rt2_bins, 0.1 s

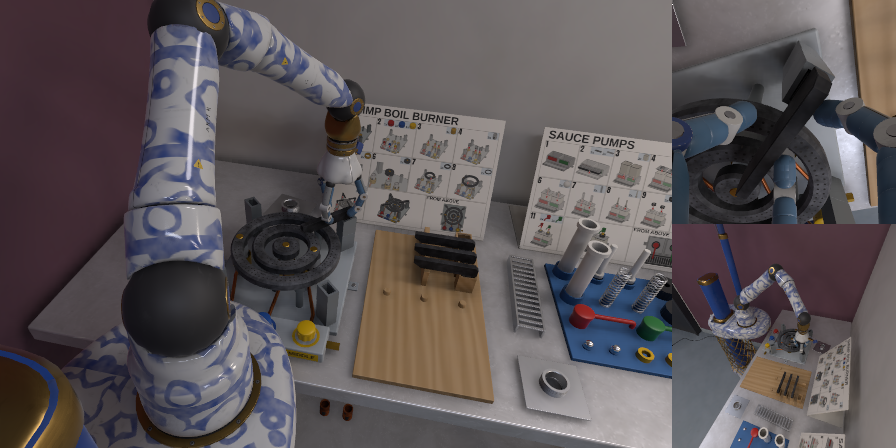R 533 -96 132, -2 1 -100, -72 -70 1, 47, tips 0 -31 147, 28 16 147, -27 16 147. Base. Camera -219 -205 701, 77 11 -62, 18 -98 6

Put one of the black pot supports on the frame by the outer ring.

0 130 109 132 127 128 117 173 128 128 128 128 128 128 128 128 128 128 128 128
